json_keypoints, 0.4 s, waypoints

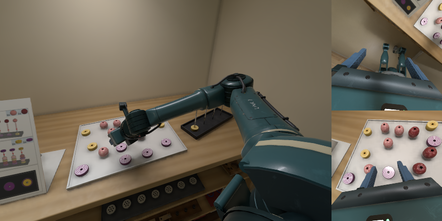R 538 -195 69, 70 8 -71, 11 -99 0, 58. L 375 181 323, 0 0 -100, 0 -100 0, 110. Base. Head -41 31. Camera 97 -59 449, 65 -56 -51, -66 -76 0
{"right": {"points": [453.4, -204.6, 153.8, 533.5, -156.7, 69.0, 541.8, -234.2, 68.8]}, "left": {"points": [375.4, 180.7, 443.4, 375.5, 115.7, 323.4, 375.4, 245.7, 323.4]}, "base": [0.0, 0.0, 0.000], "head": [-0.715, 0.540]}

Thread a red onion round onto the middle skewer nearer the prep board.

{"right": {"points": [453.1, -202.2, 111.3, 532.8, -154.8, 25.7, 541.1, -232.3, 26.0]}, "left": {"points": [375.4, 180.6, 443.5, 375.5, 115.7, 323.5, 375.3, 245.7, 323.5]}, "head": [-0.714, 0.540]}
